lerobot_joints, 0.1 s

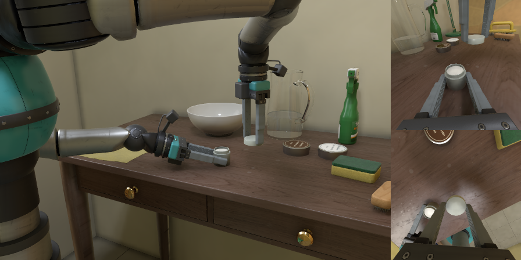R joints 99 43 -116 80 100 -71 -109, 481 -243 91, 1 -1 -100, -60 -80 0, 46. L joints 25 9 -49 76 62 -19 141, 486 -152 18, 54 -79 -30, -82 -57 0, 44. Torso joints 196. Camera -276 -529 341, 83 49 -28, 50 -86 -3
{"right_j1.pos": 98.6, "right_j2.pos": 43.0, "right_j3.pos": -116.3, "right_j4.pos": 79.6, "right_j5.pos": 99.7, "right_j6.pos": -71.0, "right_j7.pos": -109.4, "right_grip.pos": 57, "left_j1.pos": 25.1, "left_j2.pos": 8.8, "left_j3.pos": -48.7, "left_j4.pos": 76.5, "left_j5.pos": 61.7, "left_j6.pos": -19.1, "left_j7.pos": 140.7, "left_grip.pos": 55, "t1.pos": 196.0}

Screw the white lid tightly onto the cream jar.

{"right_j1.pos": 98.6, "right_j2.pos": 40.3, "right_j3.pos": -114.6, "right_j4.pos": 79.3, "right_j5.pos": 99.9, "right_j6.pos": -72.5, "right_j7.pos": -115.4, "right_grip.pos": 45, "left_j1.pos": 25.0, "left_j2.pos": 8.8, "left_j3.pos": -48.7, "left_j4.pos": 76.5, "left_j5.pos": 61.6, "left_j6.pos": -19.2, "left_j7.pos": 140.7, "left_grip.pos": 43, "t1.pos": 196.0}
